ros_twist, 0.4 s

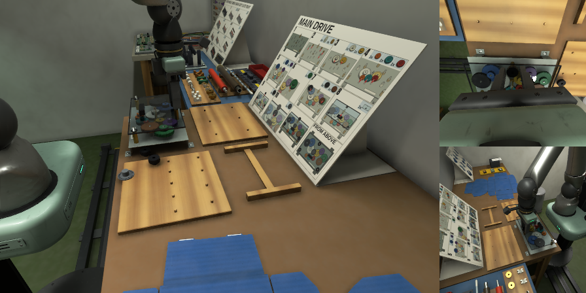R 405 155 85, 0 0 -100, 12 -99 0, 31. Base. Camera 363 -534 362, 19 83 -53, 97 -24 -2

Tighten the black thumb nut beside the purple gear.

twist: {linear: {x: 0.001, y: -0.001, z: 0.000}, angular: {x: 0.00, y: 0.00, z: 2.11}}
gripper: {position: 0.031}
cmd_vel: {linear: {x: 0.000, y: 0.000}, angular: {z: 0.000}}
